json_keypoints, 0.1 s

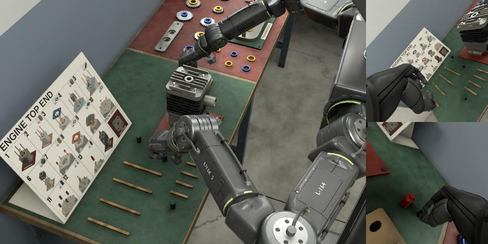R 629 -277 826, 0 0 -100, 96 26 0, 3, tips 13 27 104, 13 49 105, 6 37 53, -8 34 49, -18 34 44. L 453 289 1072, 0 0 -100, -97 26 0, 11, tips 14 -23 91, 14 -56 92, 5 -36 62, -8 -34 55, -18 -33 50. Base. Camera 150 930 1954, 26 -63 -73, -92 -38 1
{"right": {"points": [628.0, -277.0, 946.1, 617.3, -280.4, 826.1, 639.8, -274.2, 826.2], "thumb": [12.7, 27.3, 104.4], "index": [13.3, 49.2, 105.4], "middle": [5.7, 37.2, 53.5], "ring": [-8.0, 34.1, 48.6], "little": [-17.8, 33.6, 44.1]}, "left": {"points": [453.2, 289.6, 1191.7, 438.4, 293.3, 1071.7, 467.9, 285.3, 1071.7], "thumb": [14.0, -23.0, 90.7], "index": [14.3, -55.9, 92.1], "middle": [5.5, -36.5, 62.3], "ring": [-8.1, -33.9, 55.2], "little": [-17.6, -32.9, 49.8]}, "base": [0.0, 0.0, 0.000]}

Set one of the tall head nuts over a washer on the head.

{"right": {"points": [628.1, -276.5, 946.3, 618.9, -279.4, 826.3, 638.3, -274.1, 826.4], "thumb": [14.4, 37.7, 100.6], "index": [15.0, 39.7, 102.2], "middle": [5.7, 37.6, 52.7], "ring": [-8.0, 34.5, 47.8], "little": [-17.7, 34.0, 43.8]}, "left": {"points": [453.1, 289.6, 1191.7, 438.4, 293.3, 1071.7, 467.8, 285.3, 1071.7], "thumb": [13.9, -22.8, 90.6], "middle": [5.5, -36.4, 61.7], "ring": [-8.2, -34.0, 55.2], "little": [-17.4, -32.9, 49.8]}, "base": [0.2, 0.0, 0.000]}
